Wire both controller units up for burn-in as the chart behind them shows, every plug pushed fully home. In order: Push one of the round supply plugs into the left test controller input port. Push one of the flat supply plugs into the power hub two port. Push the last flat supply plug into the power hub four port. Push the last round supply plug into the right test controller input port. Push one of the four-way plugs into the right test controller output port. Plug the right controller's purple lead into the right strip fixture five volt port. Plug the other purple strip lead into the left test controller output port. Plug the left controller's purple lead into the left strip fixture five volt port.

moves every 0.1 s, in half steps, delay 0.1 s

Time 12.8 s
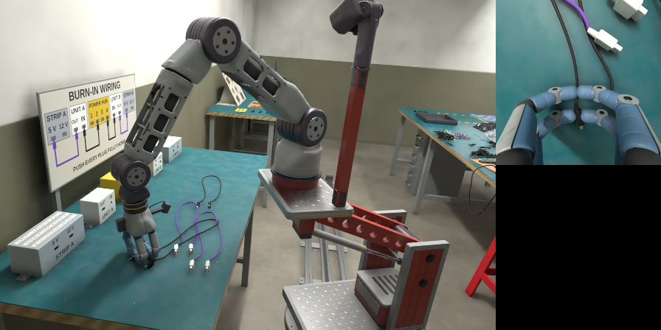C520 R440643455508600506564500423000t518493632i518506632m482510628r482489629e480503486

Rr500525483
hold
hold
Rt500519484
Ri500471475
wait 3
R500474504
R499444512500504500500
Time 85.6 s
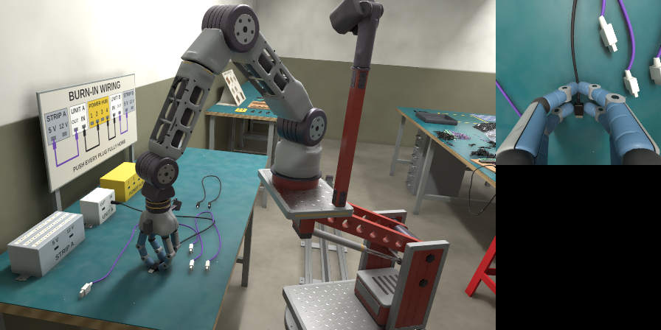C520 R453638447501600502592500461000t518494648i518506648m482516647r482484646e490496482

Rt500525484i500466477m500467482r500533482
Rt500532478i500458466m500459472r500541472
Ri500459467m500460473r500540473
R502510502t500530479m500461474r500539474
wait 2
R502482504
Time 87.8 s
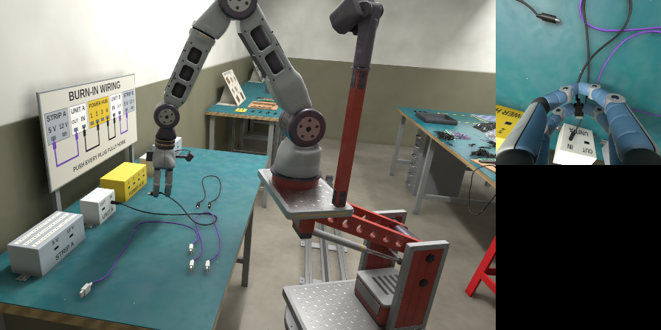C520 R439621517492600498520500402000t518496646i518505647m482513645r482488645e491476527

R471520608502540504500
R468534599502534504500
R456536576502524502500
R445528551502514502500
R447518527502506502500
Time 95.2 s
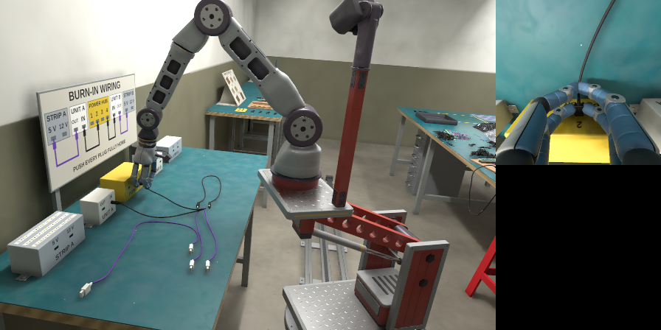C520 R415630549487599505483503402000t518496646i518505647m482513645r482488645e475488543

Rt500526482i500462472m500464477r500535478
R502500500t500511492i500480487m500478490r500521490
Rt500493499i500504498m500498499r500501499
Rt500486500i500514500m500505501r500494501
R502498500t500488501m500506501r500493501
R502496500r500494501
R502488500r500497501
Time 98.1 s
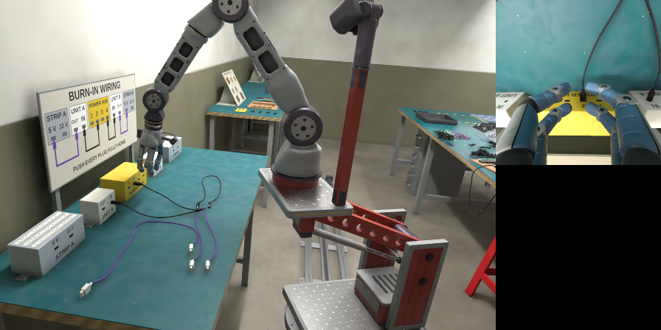C520 R421615551487599505483503402021t518481647i518519646m482519647r482481647e488478545

B480450500
B478445500
B477443500
B477443500
B479447500
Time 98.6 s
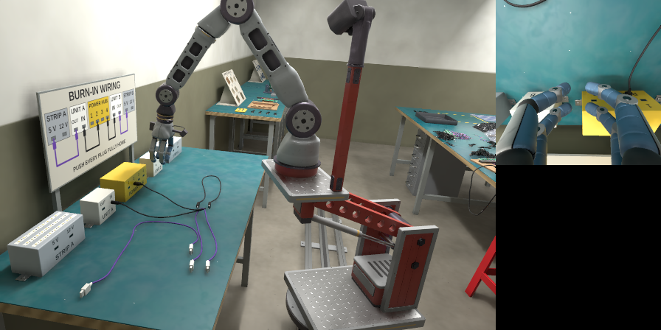C520 R425615579487599505483502402021t518481647i518519646m482519647r482481647e492478574

B482454500
B485463500
B489474500
B495487500
hold
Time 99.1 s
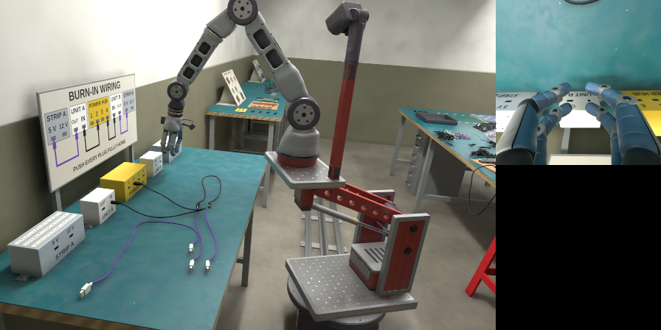C520 R429615604487599505483502402021t518481647i518519646m482519647r482481647e497478598

hold
hold
hold
hold
R527500495500496500500t500502500i500498500m500498500r500502500
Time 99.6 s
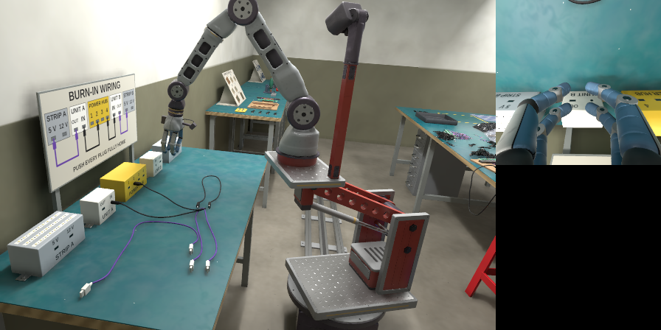C520 R429615605487599505483502402021t518481647i518519646m482519647r482481647e497478599

R554500485500490498500t500504499i500495499m500495499r500505499
R570498467498468496500t500501500i500499500m500498500r500501500
R571500451499444492500
R568498442501430490500t500499500m500501500r500499500
R560500440501424488500
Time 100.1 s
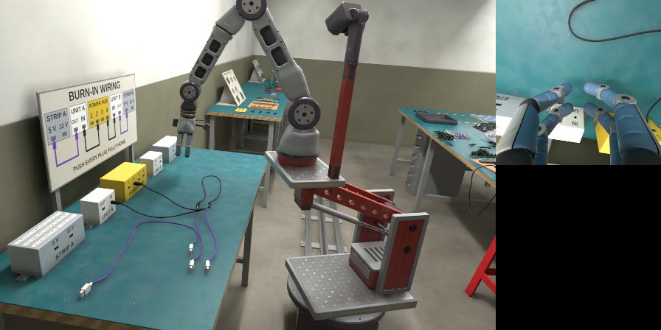C520 R444614596490599501513502401017t518483646i518517646m482516647r482483646e503474596

R554500439503424488500
R550500439503424488500
R550498439505424488500
R549498436507426491500
R549500434509426491500
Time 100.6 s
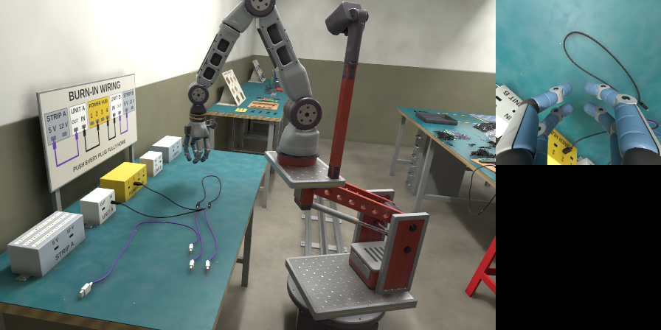C520 R459614580499600502575502434018t518483646i518517646m482516646r482483646e508471588

R549504434509426493500
R549518431507428495500
R551536431506436497500
R542554444504456498500
R534560461500476498500
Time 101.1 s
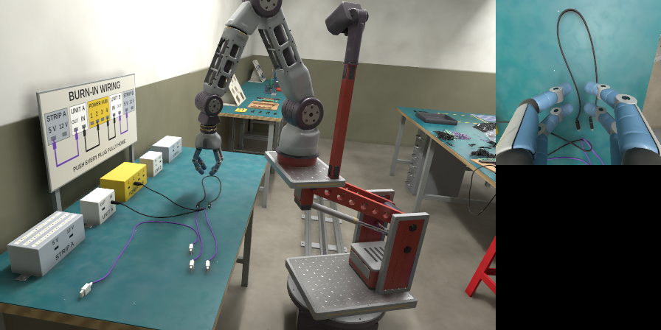C520 R473620562500599510600501492018t518483646i518517646m482516646r482483646e511471575

R523552474500488498500
R516538483500494500500
R507520493
hold
hold
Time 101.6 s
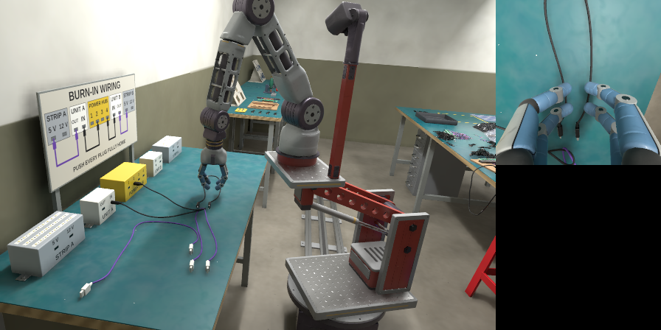C520 R477630557500599511600500501018t518483646i518517646m482516646r482483646e504478566

hold
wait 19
R498502498
R492504483500498504500
R483506464499498506500
R478506454501500508500
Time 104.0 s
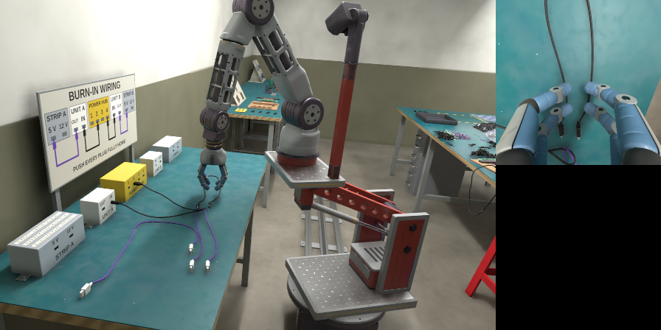C520 R476630555499599510600501501018t518483646i518517646m482516646r482483646e504478565

R475508447501500510500
R475510445501500510500
R475510449501500510500
R480512460501500508500
R487514473499500506500
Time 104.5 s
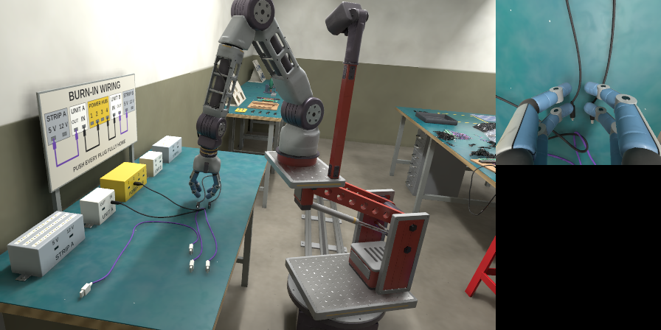C520 R470632543491599511600509501018t518483646i518517646m482516646r482483646e504482556

R495514485
R503510494500500500500
R508502501501500494500
R510496503501500486500
R510498503501500474500
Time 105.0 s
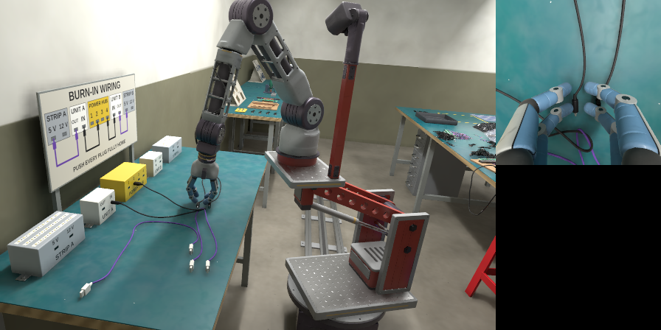C520 R469635538490599512599510501018t518483646i518517646m482516646r482483646e503485552

R512502501500500462500
R512504499500500460500
R514508499502500464500
R516508500501500472500
R518506500500500478500
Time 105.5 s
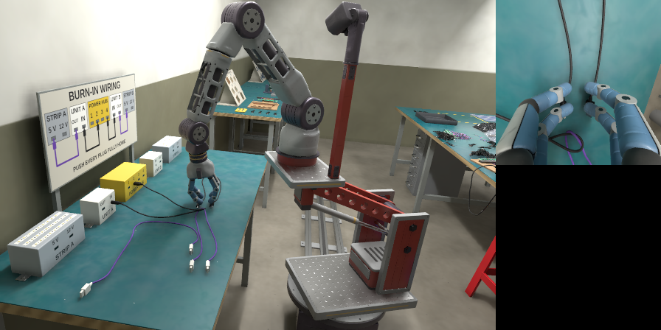C520 R473635538516598512599483501018t518483646i518517646m482516646r482484646e496489554

R522504500499500488500
R528502503
R526500503497500508500
R518504502494500518500
R512506501492502523500
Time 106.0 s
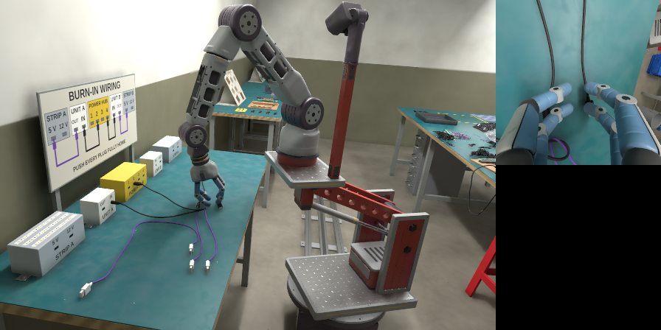C520 R479636538529595512596471502018t518483646i518517646m482516646r482484646e495490553

R508510501489502527500
R506512501489502529500
R506514501489500527500r500499501
R506512501494500516500
Rt500502499i500496499m500497499r500501500
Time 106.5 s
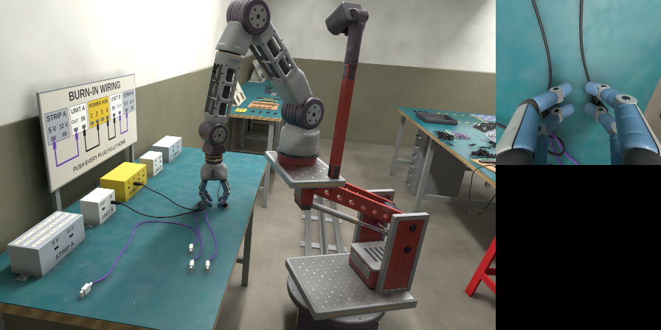C520 R481639538503600502600497502018t518483646i518517646m482516646r482485645e501485554

Rt500505498i500492498m500493497r500507498
Rt500509497i500487496m500488496r500512496
Ri500487496m500489496r500512496
Rt500495502i500503502m500507503r500494503
Ri500509504
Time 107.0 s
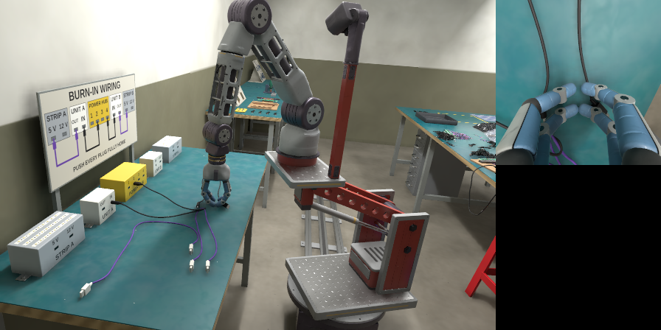C520 R481639538501600502600499502001t518491643i518508643m482506643r482493643e501485553

Rt500490504m500511504r500489504
R500506500500500500500t500492504m500510504r500489504
R500508500t500492503i500506502m500510503r500490503
R498500500t500492503i500506502m500510503r500490503
R498482502t500492503i500506502r500490503
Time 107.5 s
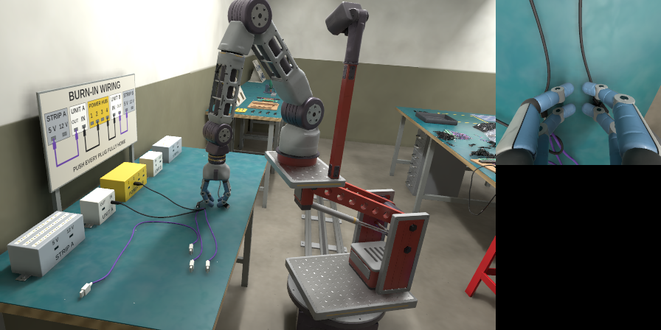C520 R481639538501600502600499502012t518486646i518514646m482513645r482487645e502485553

R499466512t500495502i500502501m500507503
R496460536504500500500t500502499i500499499m500499500r500501500
R494468556508500501500t500504498i500498499m500496499r500504499
R495482566510500501500t500504498m500495498r500505499
R496492562510500501500i500499500
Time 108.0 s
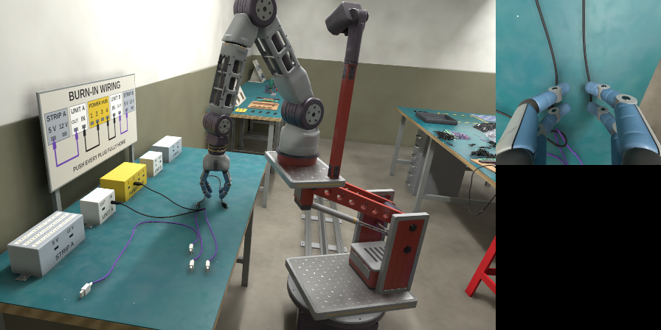C520 R481632543501600503600499502022t518480648i518518647m482521648r482479648e506479560

R495496548
R497498532504500500500t500501500m500499500
R498498516
hold
hold
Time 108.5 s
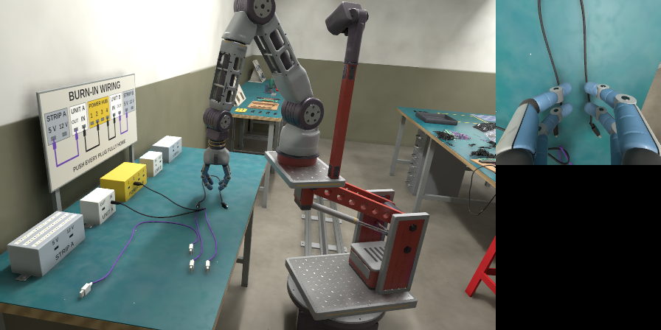C520 R480630557500600509600500502018t518483646i518517647m482517647r482483647e505477566

hold
hold
hold
R500502498
hold
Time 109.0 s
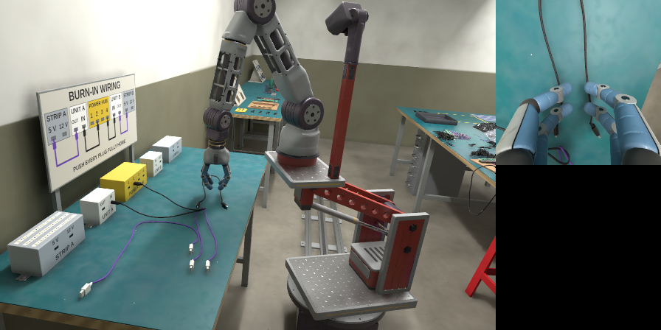C520 R480630557500600509600500502017t518483646i518517647m482517647r482483647e505477566

hold
hold
R500482500
R500466500
R500458500
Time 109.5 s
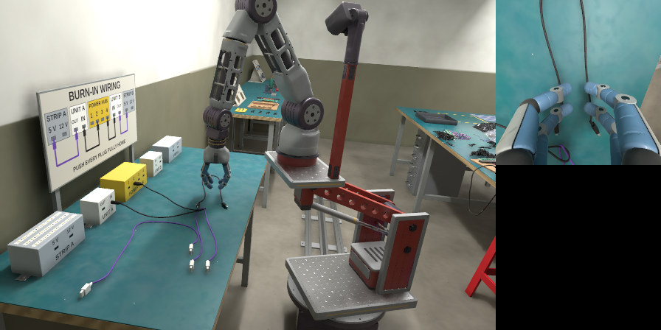C520 R480627556500600509600500502017t518483646i518517647m482517647r482483647e506476566

R500460500
R500474500
R500492500
hold
hold
B499498500
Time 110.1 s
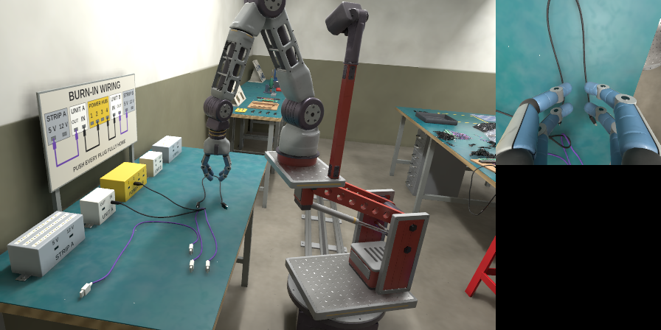C520 R480621556500600509600500502017t518483646i518517647m482517647r482483647e513472570

B496490500
B491478500
B486465499
B482455499
B479448499
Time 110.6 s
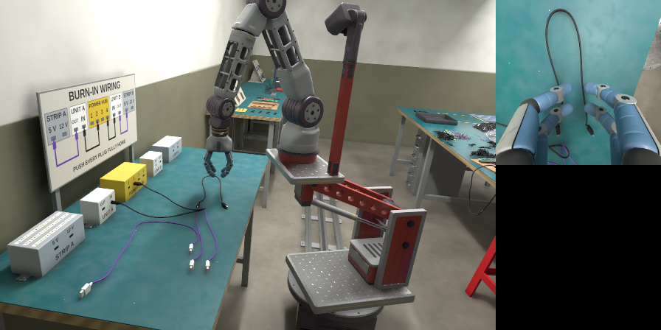C520 R481621568500600509600500502017t518483646i518517647m482517647r482483647e515472579

B478443500
B477441500
B476442499
B477445499
B480449499
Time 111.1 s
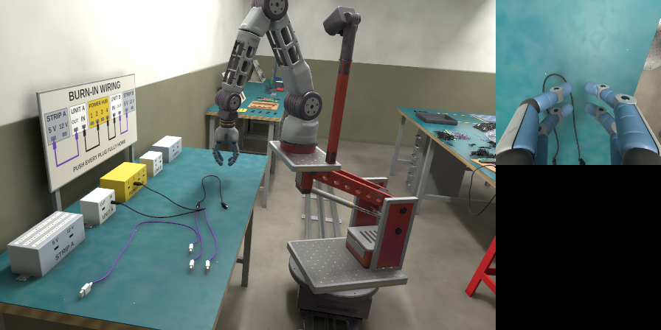C520 R487621601500600509600500501017t518483646i518517647m482517647r482483647e520472611

B484457500
B487467500
B491479500
B496490500
hold
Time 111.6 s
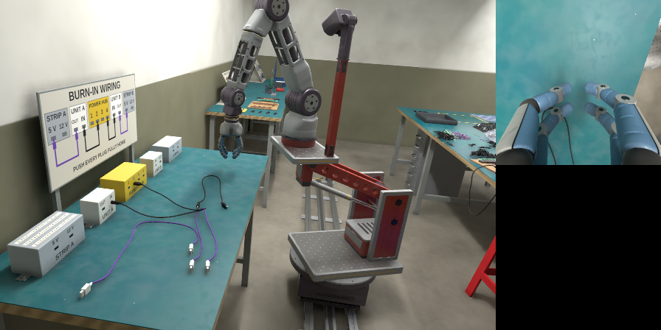C520 R490621621500600509600500501017t518483646i518517647m482517647r482483647e523472634

hold
hold
hold
R494500475500494500500
R489500447500486500500
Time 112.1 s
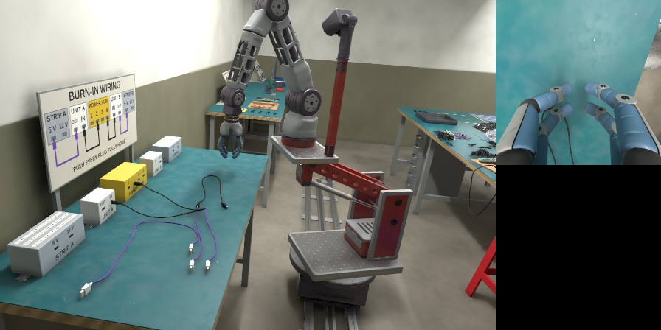C520 R490621621500600509600500502017t518483646i518517647m482517647r482483647e523472634

R482500416500478500500
R478498395500474500500
R478498381500472500500
R476500379500470500500
R476500379500470500500
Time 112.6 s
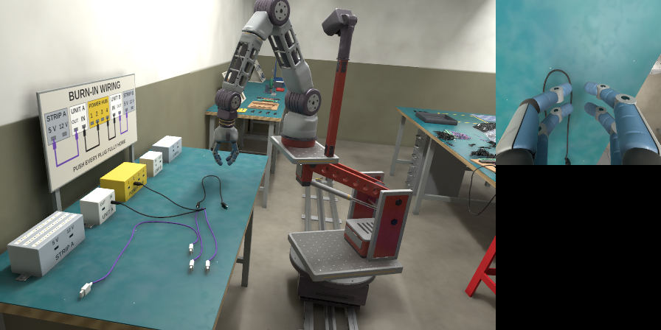C520 R485620598498600510598500521017t518483646i518517647m482517647r482483647e523476622

R476500381500470500500
R478506381500472500500
R477514387498474502500
R481528406498480502500
R485538426498486500500
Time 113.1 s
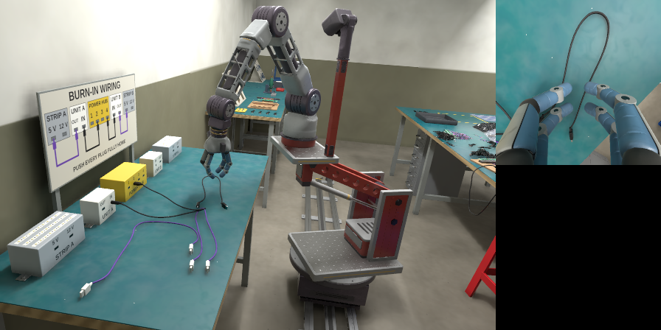C520 R479623563495599509588500548017t518483646i518517647m482517647r482483647e521486606

R491538449
R495528469
R497514488500498502500
R498504496
hold
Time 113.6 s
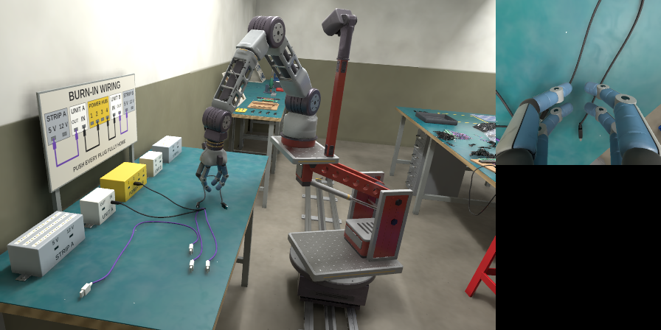C520 R477630553495599509585500553017t518483646i518517647m482517647r482483647e518495597

hold
R502504482500500498500
R504508460502500496500
R507510448505500494500
R508510442505500494500
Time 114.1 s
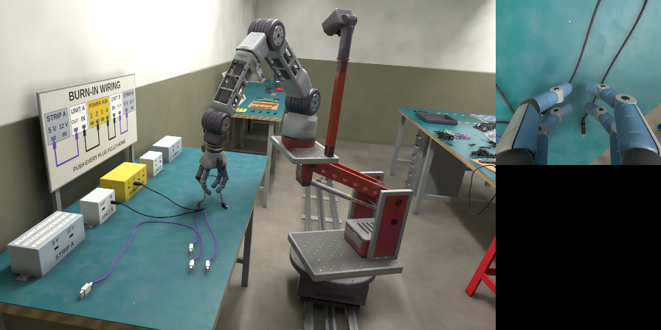C520 R478631548496599510585498553017t518483646i518517647m482517647r482483647e518498594

R506512440504500496500
R506512444504500496500
R504514456502500496500
R505516470
R505512486500500498500
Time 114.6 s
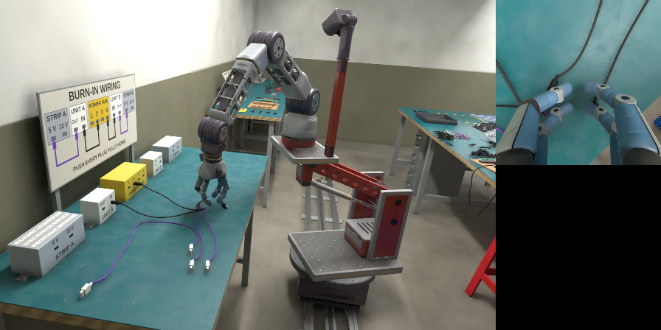C520 R479634534500599514585492553017t518483646i518517647m482517647r482483647e518508585

R506508499
R508502505502500498500
R511496507502500496500
R511496509505500488500
R511498509510500485500
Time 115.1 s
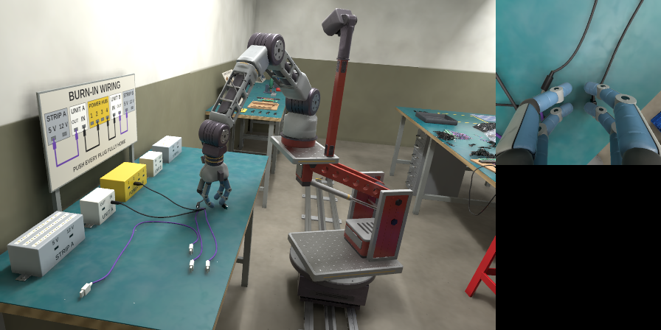C520 R482635534503599515584489553017t518483646i518517647m482517647r482483647e518510584

R511504507512500483500
R515504508512500481500
R513506509510502483500
R515504510507500489500
R521504514505500494500
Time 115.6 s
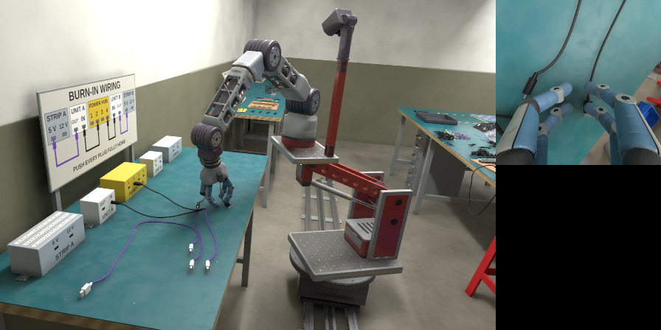C520 R485636536517596524582473551017t518483646i518517647m482517647r482483647e515515582

R525502515500500500500
R521502514493500505500
R515504510487502511500
R509506507480502516500
R505508507476502518500
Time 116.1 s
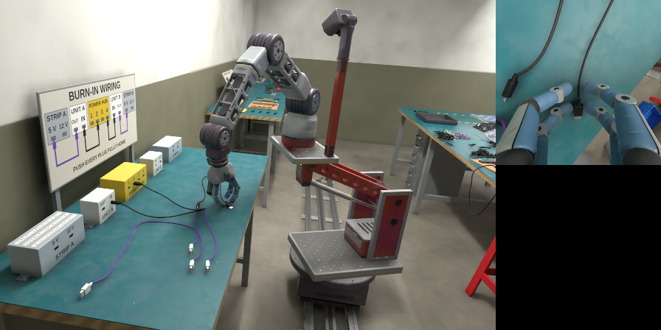C520 R491637540514597519583478551017t518483646i518517647m482517647r482483647e518510584

R506512505476502520500
R506514505478500518500
R504512502487500511500
Rr500498501
Rr500498501
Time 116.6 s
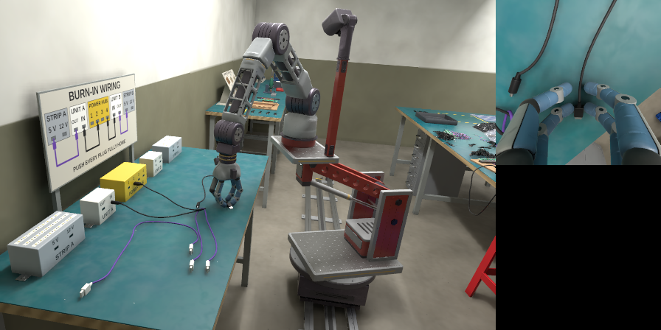C520 R491638540501600501585499552017t518483646i518517647m482517646r482485646e522501588

hold
Rt500501500i500498500m500499500r500500501
R500510500498500500500t500504500i500495500m500496500r500503501
R500510502496500498500
Rt500504500i500495500r500504500
Rt500504500i500495500m500501500r500499500
Rt500504500i500495500
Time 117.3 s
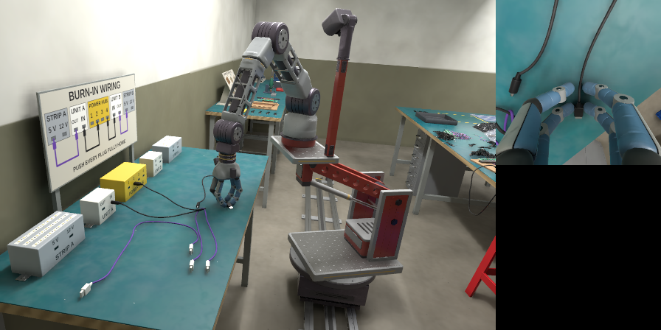C520 R491638540501600499585499552011t518487646i518514647m482515647r482485647e522500589

Rt500504500i500495500
Rt500504500i500495500
Rt500504500i500495500
Rt500505500i500495500
Rt500505500i500495500
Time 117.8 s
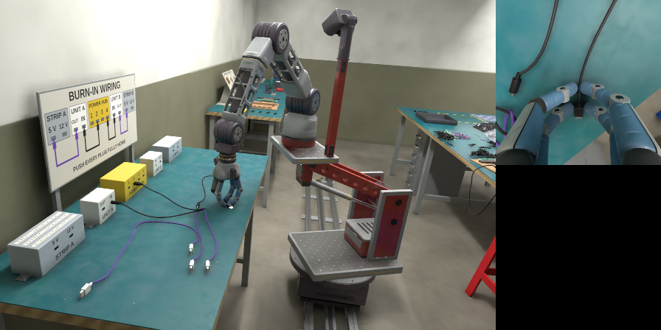C520 R491638540501600500585499552002t518492646i518510647m482516647r482485646e522500589

Rt500505500i500495500
Rt500506500i500494500
Ri500493499
Ri500492499
Rt500504498i500493498r500501500
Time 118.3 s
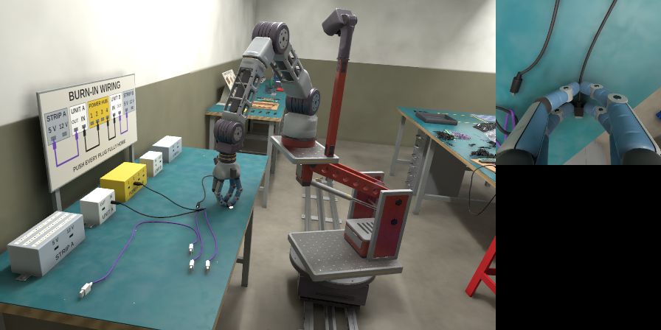C520 R491638540501600500585499552000t518495648i518509648m482516647r482485647e522500589

Rt500515492i500479489m500483493r500517493
Rt500526484i500465477m500468483r500532483
Rt500533477i500456466m500459473r500540473
hold
Rm500461474
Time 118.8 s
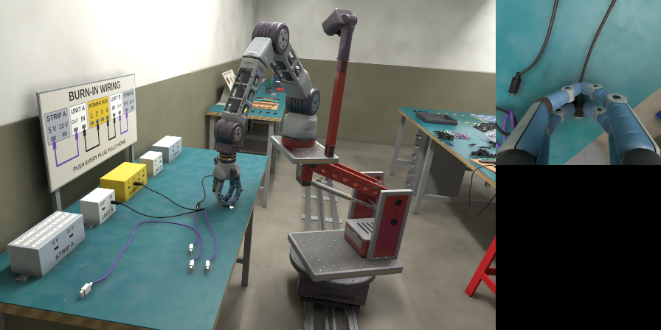C520 R491638540501600500585499552000t518498647i518507647m482513645r482488645e522500589

hold
hold
R500500500500500500500
hold
hold
hold
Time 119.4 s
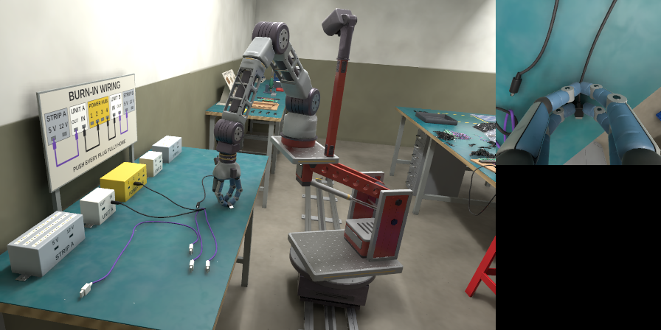C520 R491638540501600500585499552000t518498647i518508647m482513645r482488645e522500589

hold
Ri500457467r500538474
R500506500t500522485i500466477m500469482r500531482
R500510498t500502495i500488492m500487494r500512494
R500512498t500486500i500508499m500503501r500496501
Rt500483500i500512500m500505501r500494501
Rt500483502i500514502m500506502r500493502
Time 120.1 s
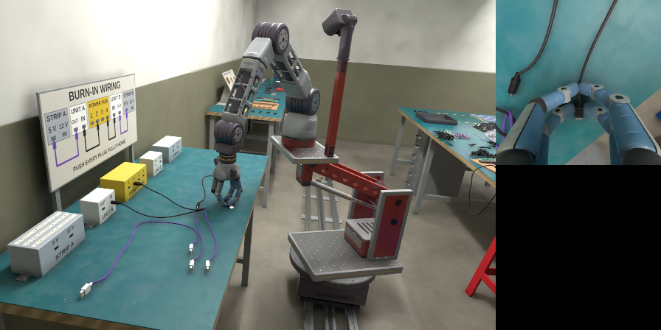C520 R491639540501600500585499552001t518492645i518509645m482514645r482486645e522501589

Rt500487502m500506502r500493502
Rt500491502i500507502m500506502
Ri500506502m500506502r500494502
Ri500504501m500504501r500496501
Rt500502500i500496499m500496499r500504499
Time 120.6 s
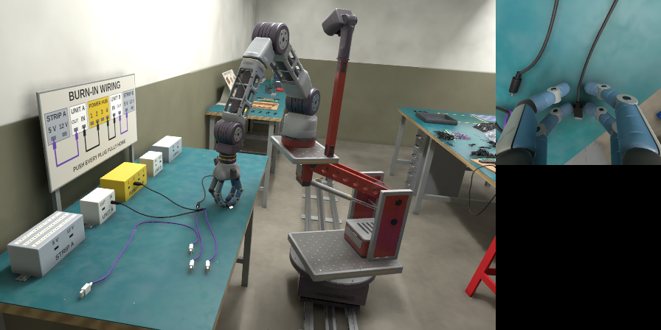C520 R491639540501600500585500552022t518480646i518517646m482517646r482483646e522501589

R500508502t500508498i500489497m500489497r500511497
R500504502t500512496i500483493m500483493r500517493
R502496502500500498500i500487495m500486495r500514495
R502486502t500495503i500510504m500505502r500495502
R500476500i500515506m500507502r500494502
